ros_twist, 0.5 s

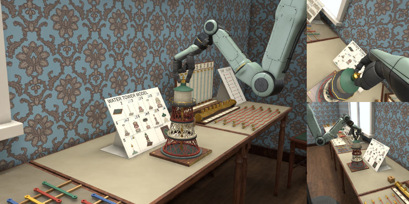R 552 -21 1125, 0 0 -100, 97 24 0, 5, tips 11 39 149, 27 72 150, 8 54 84, -14 50 75. Base. Camera -192 1256 1348, 57 -79 -22, -81 -58 1

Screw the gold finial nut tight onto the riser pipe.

twist: {linear: {x: 0.000, y: 0.000, z: 0.000}, angular: {x: 0.00, y: 0.00, z: 0.00}}
gripper: {position: 0.014}
thumb: {thumb_x: 0.001, thumb_y: -0.032, thumb_z: 0.005}
index: {index_x: -0.009, index_y: 0.032, index_z: 0.006}
middle: {middle_x: 0.000, middle_y: 0.000, middle_z: 0.000}
ring: {ring_x: 0.000, ring_y: 0.000, ring_z: 0.000}
cmd_vel: {linear: {x: 0.000, y: 0.000}, angular: {z: 0.000}}
